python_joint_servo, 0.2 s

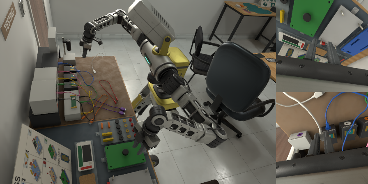R joints 111 72 -109 113 -93 79 -137, 435 -335 143, 22 -1 -98, 5 100 0, 12. L joints 119 109 -98 128 -94 98 -146, 294 448 182, 25 7 -97, -26 97 0, 26. Torso joints 367. Base. Camera 523 796 902, -32 -65 -69, -94 30 15
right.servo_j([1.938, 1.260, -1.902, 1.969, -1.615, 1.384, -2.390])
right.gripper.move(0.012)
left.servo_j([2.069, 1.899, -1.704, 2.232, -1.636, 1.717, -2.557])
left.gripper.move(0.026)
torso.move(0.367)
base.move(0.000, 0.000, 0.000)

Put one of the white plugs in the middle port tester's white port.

right.servo_j([1.902, 1.102, -1.871, 1.998, -1.617, 1.374, -2.211])
right.gripper.move(0.000)
